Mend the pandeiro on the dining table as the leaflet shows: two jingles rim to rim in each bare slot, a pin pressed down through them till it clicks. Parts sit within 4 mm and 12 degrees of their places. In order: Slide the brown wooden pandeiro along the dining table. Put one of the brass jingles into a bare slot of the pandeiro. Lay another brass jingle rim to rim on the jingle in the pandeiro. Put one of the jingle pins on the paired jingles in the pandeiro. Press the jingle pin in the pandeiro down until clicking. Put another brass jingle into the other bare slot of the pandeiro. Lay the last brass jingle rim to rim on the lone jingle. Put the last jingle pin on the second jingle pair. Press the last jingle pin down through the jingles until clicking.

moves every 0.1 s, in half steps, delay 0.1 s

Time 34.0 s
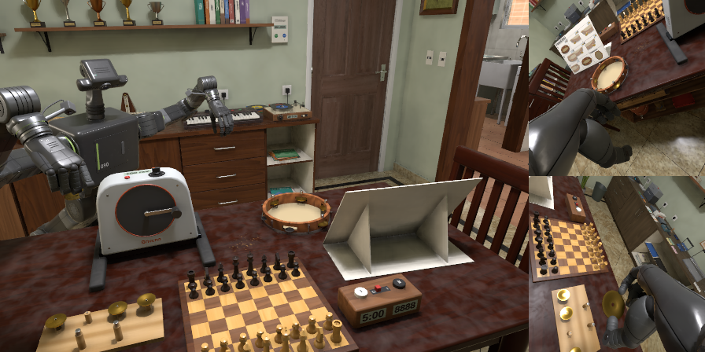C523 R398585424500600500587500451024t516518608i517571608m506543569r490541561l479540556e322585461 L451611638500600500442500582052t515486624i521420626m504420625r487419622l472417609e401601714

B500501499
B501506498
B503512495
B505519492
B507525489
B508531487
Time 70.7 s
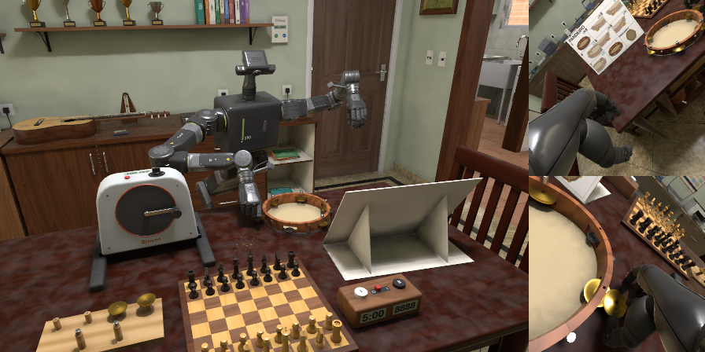C523 R491668545500600500525500403024t516520607i516573607m506544569r490541562l479540556e405619572 L603611660500600500491500600052t515486624i521420626m504420625r487419622l472417609e598601751

R514496502
R515496504
R516500506
R515498504
R512498503
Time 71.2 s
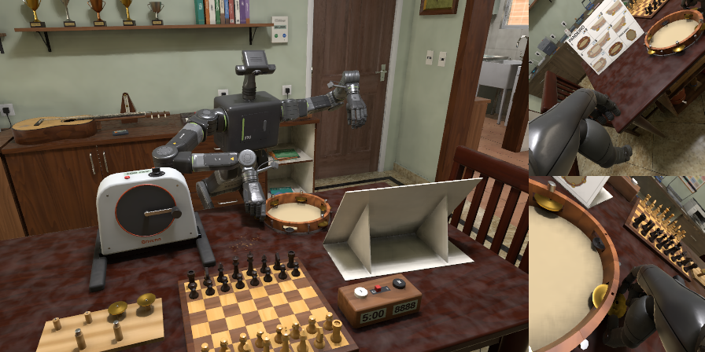C523 R495668546500600500525500403024t516520607i516573607m506544569r490541562l479540556e409619570 L603611660500600500491500600052t515486624i521420626m504420625r487419622l472417609e598601751

R510500502
R505504502
hold
hold
hold
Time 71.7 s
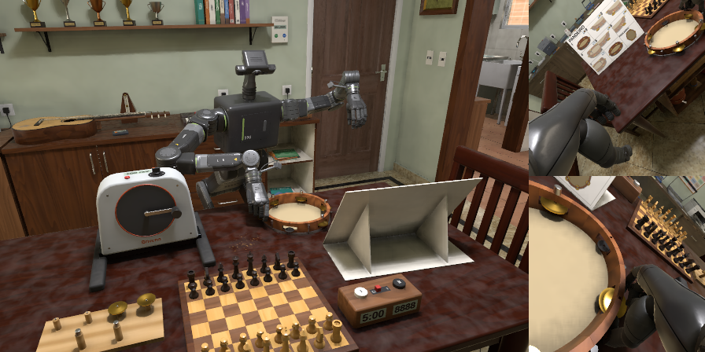C523 R497669546500600500524500403024t516520607i517573607m506544569r490541562l479540556e411620569 L603611660500600500491500600052t515486624i521420626m504420625r487419622l472417609e598601751

hold
hold
R499500503
hold
hold
hold
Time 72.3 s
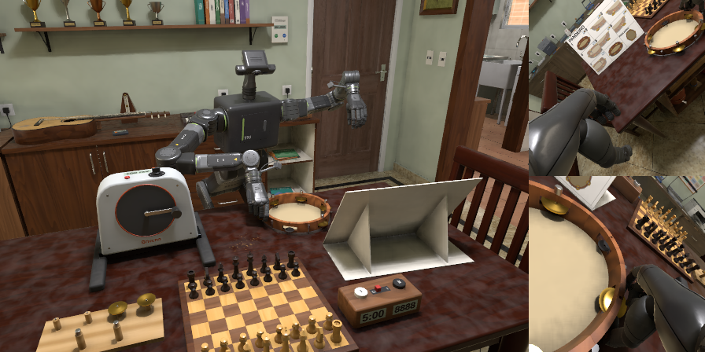C523 R497669546500600500525500403023t516520607i517573607m506544569r490541562l479540556e411620569 L603611660500600500491500600052t515486624i521420626m504420625r487419622l472417609e598601751

Rt500501499i500499500
Rt501500500i500499500
Rt500499500i500501500
Rt500498500i500502500
Rt499497500i500503500
Rt499497501i500503500
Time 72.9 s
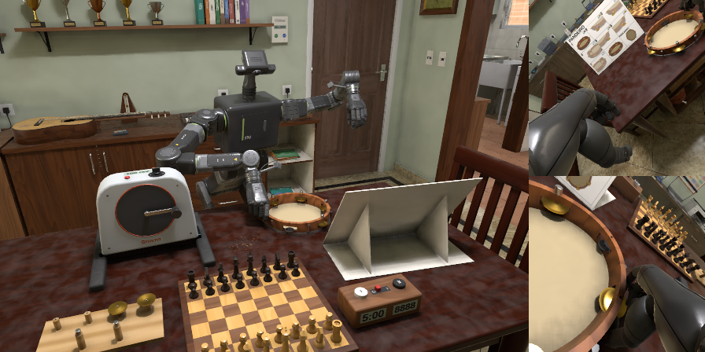C523 R497669546500600500525500403025t516519606i516574607m506544569r490541562l479540556e411620570 L603611660500600500491500600052t515486624i521420626m504420625r487419622l472417609e598601751

Rt500497501i500503500
hold
Rm500500501r500500501l500500501
Rm500500503r500500502l500500502
R493498499m500500504
R483498497r500500502l500500502
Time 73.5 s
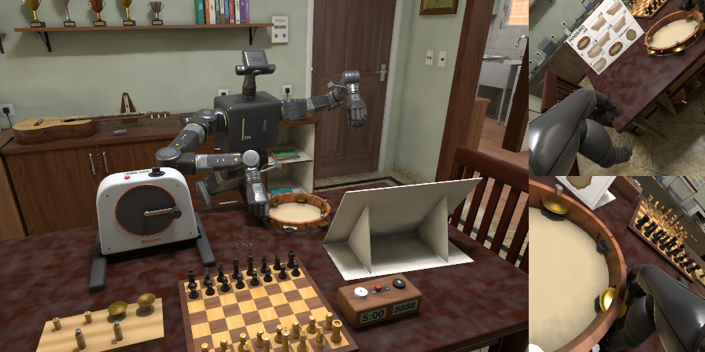C523 R497669546500600500525500403031t516515607i516578607m506544570r490541563l479540557e411620569 L603611660500600500491500600052t515486624i521420626m504420625r487419622l472417609e598601751

R475498494m500500502r500500502
R471498493r500500502
R473500494t501505499i500495500l500499501
R478502495t501511499i501489500
R487504495t500502500i500499500
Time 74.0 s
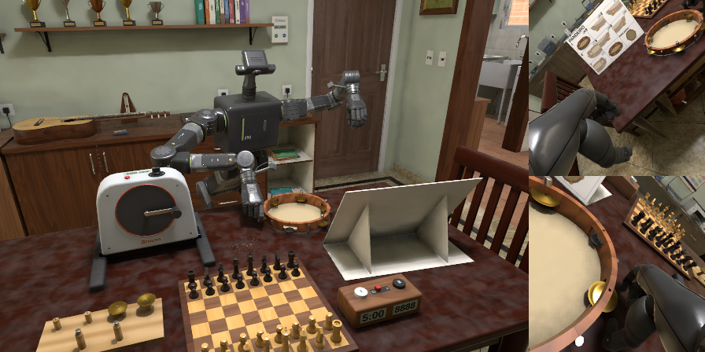C523 R492669545500600500524500403029t516516607i516577607m506544574r490541565l478540559e406619571 L603611660500600500491500600052t515486624i521420626m504420625r487419622l472417609e598601751

R492506497t500502499i500498499m500500497r500500498l501500498
R497506497i500496500m500500501r500500501l501500500
Rt500502500i500495501m500500501r500500501
Rt500503500i500496500
Rt501504500i500499500
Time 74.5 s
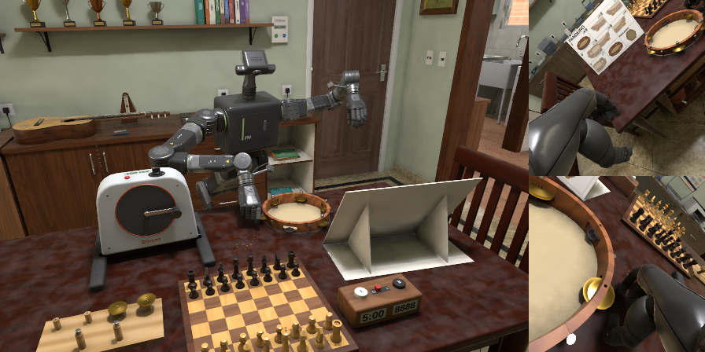C523 R490671544500600500524500403019t516522606i517568608m506544574r490540566l479539559e404619572 L603611660500600500491500600052t515486624i521420626m504420625r487419622l472417609e598601751

Ri500499500
Rt500499500i500498500
Rt500501500i501496499m500500497r500500497l500500498
Rt500499500i500499500m500499500r500499500l500500501
R503498503t500503499i500498499m500500499r500500499l500500499
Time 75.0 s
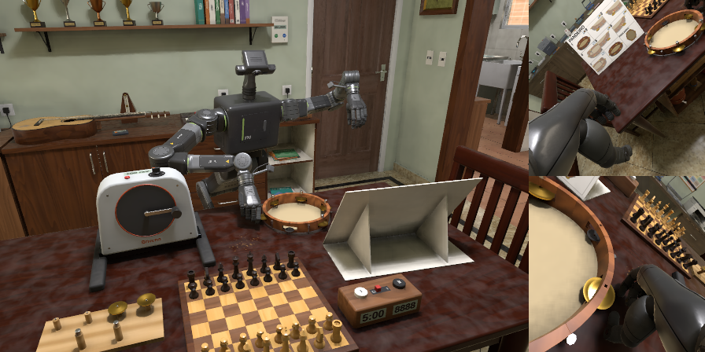C523 R490671544500600500525500403015t517525606i517566608m506544573r490540565l479539559e404619572 L603611660500600500491500600052t515486624i521420626m504420625r487419622l472417609e598601751

R508498503t500501500i499502500m500500502r500500501l500500501
R510500502r500500501
R507500501i500502501
R508498503500498500500
R508498503
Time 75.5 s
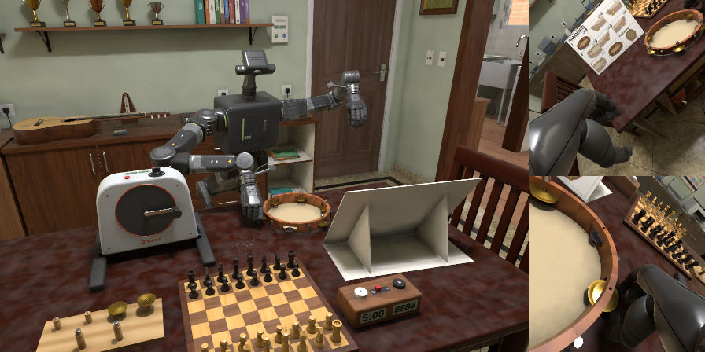C523 R492671545500600500525500403013t517527606i517567607m506544574r490540566l479539559e406620571 L603611660500600500491500600052t515486624i521420626m504420625r487419622l472417609e598601751

R508498503
R505500502
hold
hold
hold
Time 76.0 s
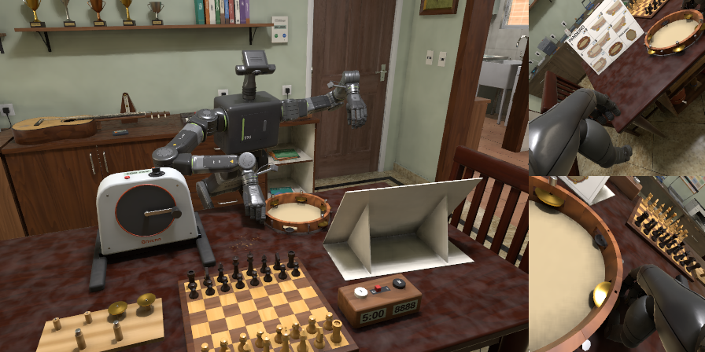C523 R494671545500600500525500403014t517527606i518567608m506544574r490540566l479539559e408620571 L603611660500600500491500600052t515486624i521420626m504420625r487419622l472417609e598601751

hold
hold
R488486497
R480470494
R481440491e482466499
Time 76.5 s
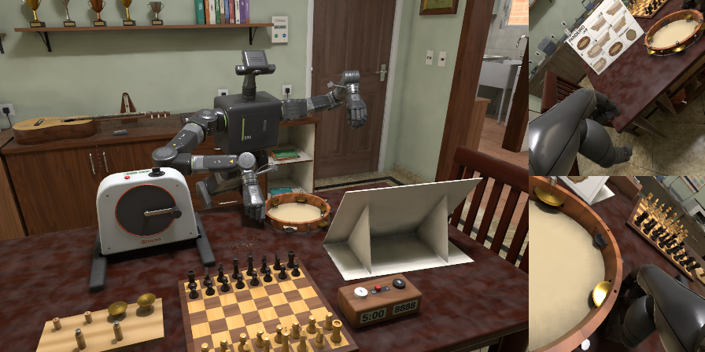C523 R493670545500600500526500403014t517527606i518567608m506544574r490540566l479539559e407620571 L603611660500600500491500600052t515486624i521420626m504420625r487419622l472417609e598601751

R484414489
R480396480
R473394473502498499500
R458394460502494499500
R447398449500490500500
